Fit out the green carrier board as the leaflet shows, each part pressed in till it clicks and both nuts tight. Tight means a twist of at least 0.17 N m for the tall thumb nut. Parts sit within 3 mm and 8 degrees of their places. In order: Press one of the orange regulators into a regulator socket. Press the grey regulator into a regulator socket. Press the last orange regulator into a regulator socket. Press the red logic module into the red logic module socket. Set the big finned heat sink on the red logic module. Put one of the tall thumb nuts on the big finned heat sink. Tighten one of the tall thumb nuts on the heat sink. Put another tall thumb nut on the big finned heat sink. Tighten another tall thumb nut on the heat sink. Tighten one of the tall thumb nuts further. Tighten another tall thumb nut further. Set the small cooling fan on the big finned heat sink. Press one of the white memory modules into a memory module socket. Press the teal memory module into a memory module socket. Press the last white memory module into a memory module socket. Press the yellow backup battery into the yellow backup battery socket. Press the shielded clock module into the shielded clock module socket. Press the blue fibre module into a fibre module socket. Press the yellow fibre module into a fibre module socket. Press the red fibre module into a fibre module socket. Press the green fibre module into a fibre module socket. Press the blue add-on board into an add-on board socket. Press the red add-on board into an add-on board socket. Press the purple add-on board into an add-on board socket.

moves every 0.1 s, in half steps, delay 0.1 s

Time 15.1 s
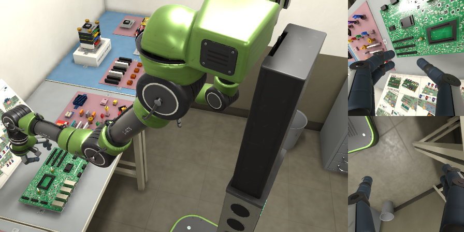C544 R502781540491599509424487564126t500425646i512574647m488574647e552697488 L376746451520590538438542434037t500527646i512473647m488473647e454681408

R601586507472530476500 L492492412471584531500t500494498i500505499m500505499
R582570515472528476500 L491490423470568527500t500481492i500515495m500515495
R570554516472526476500 L492488434474554522500t500494498i500505498m500505498
R557534513474522480500 L495488450479540516500t500486494i500512496m500512496
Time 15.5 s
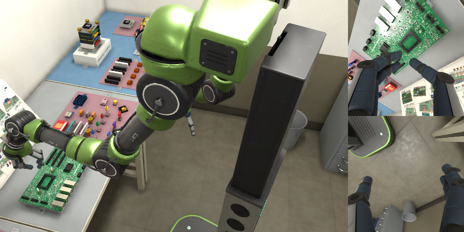C544 R520795541504600492437509577126t500425646i512574647m488574647e549696495 L374746436515598513407519468007t500511642i512487645m488487645e462686403

R547518510476520484500 L497488462485526511500t500507503i500496502m500496502
R537504507479516488500 L498492478491514507500t500508504
R529498505483512489500 Li500494503m500494503
R520494504487508493500
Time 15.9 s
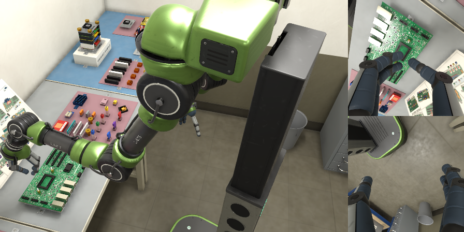C544 R528799542511597477448526581126t500425646i512574647m488574647e543692511 L373744430510600502402510482011t500514644i512486646m488486646e466689401

R514494503
R508494501496502498500
hold
hold
